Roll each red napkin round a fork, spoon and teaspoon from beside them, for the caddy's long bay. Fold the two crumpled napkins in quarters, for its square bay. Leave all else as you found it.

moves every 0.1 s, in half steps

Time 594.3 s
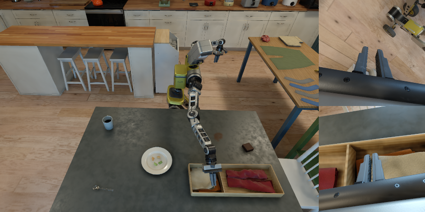C542 R580790381509567426401501489005e558749491 L647760706486598485413481454018e595731747

R503512499
R503510499499500502497
R503510499
R503512499
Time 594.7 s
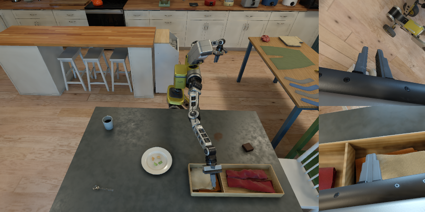C542 R580792381508567426401500489000e559750491 L647760706486598485413481454018e595731747

R503512497500500500507
R503510497
R503508499
R503510499
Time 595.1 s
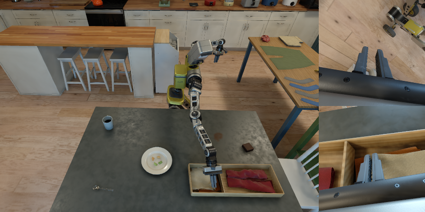C542 R581794380508567426401500489004e562750491 L647760706486598485413481454018e595731747

R503512499
R505510497
R504510499
R504510501
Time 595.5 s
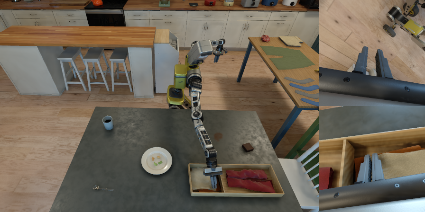C542 R582797380508566426401500489004e565750491 L647760706486598485413481454018e595731747

R501510503
hold
R500502500
hold
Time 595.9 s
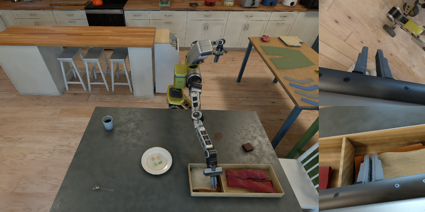C542 R582798380508567426401500489004e565751491 L647760706486598485413481454018e595731747

hold
hold
R501490498
R503478499502500501500
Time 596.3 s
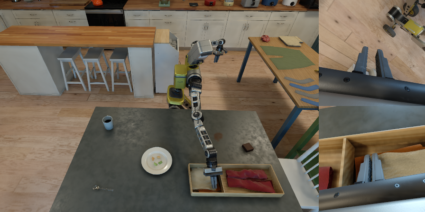C542 R582797380508567426401500489004e566751491 L647760706486598485413481454018e595731747

R503468505
R501464511503502499500e463498503
R497464516504502499500
R496460524504502501500
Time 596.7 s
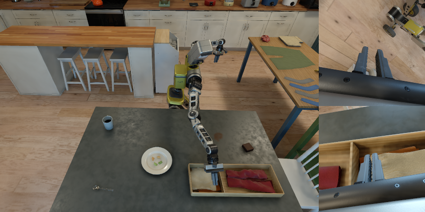C542 R582790382508568427401500490004e559750491 L647760706486598485413481454018e595731747

R495456534504504501500
R494456538504506499500
R493458540504506499500
R493462542504506499500
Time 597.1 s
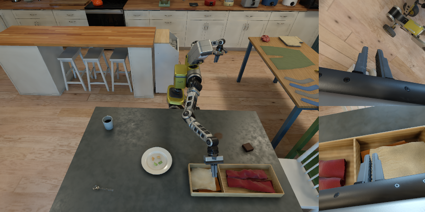C542 R581779391504571430400500494004e549752494 L647760706486598485413481454018e595731747

R492466544504506499500
R491470546504506501500
R491470547504506501500
R491472547506506500500
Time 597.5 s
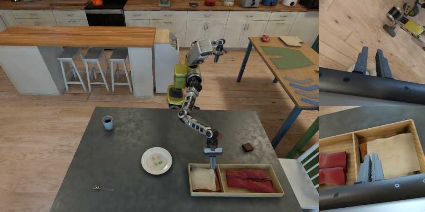C542 R579772402501573431400500499004e542754497 L647760706486598485413481454018e595731747

R491474546506504500500e484510510
R494480536504504499500e491512508
R496488524
R499496510
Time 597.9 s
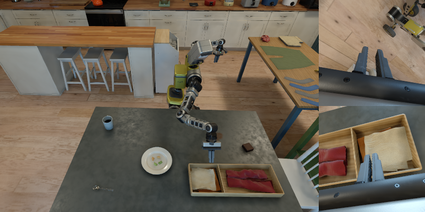C542 R577768409499574433400500501004e539756499 L647760706486598485413481454018e595731747

hold
hold
hold
R510486509500498500540 L500500500500500500540
R520472521500498500540 L500500500500500500540
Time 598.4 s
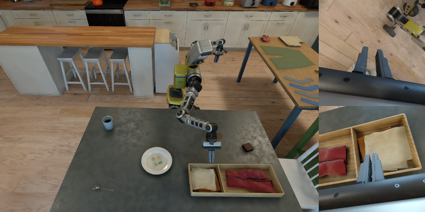C542 R578767409500575433400500500005e539756499 L647760706486598485413481454022e595731747

R536462537500496500540 L500500500500500500540
R548456547500494500540 L500500500500500500540
R555456552500494500540 L500500500500500500540
R559462551500492500535e518490489 L500500500500500500518
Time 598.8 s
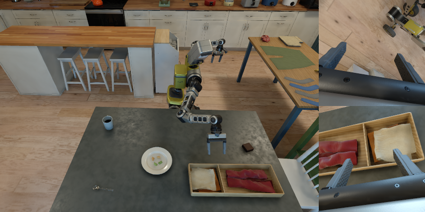C542 R588758419502574433400500497085e541753498 L647760706486598485413481454102e595731747

R561464552502492501500e525490487
R560466554502494501500e525486487
R561468552500494500500e525482487
R563470552500492500500e528480486
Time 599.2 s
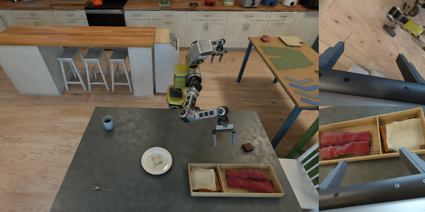C542 R601750430506574433400500491110e546751495 L647760706486598485413481454110e595731747

R563470552500492500500
R563472552500492500500
R565472553500492500500
R563474552502492501500
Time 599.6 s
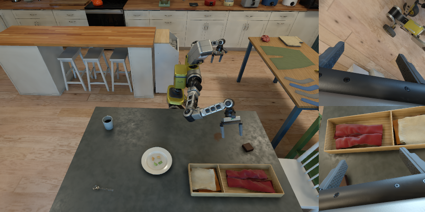C542 R614744441509574434401500486110e553745492 L647760706486598485413481454110e595731747

R549480542502492501500
R535486528500492500500
R518492514
hold
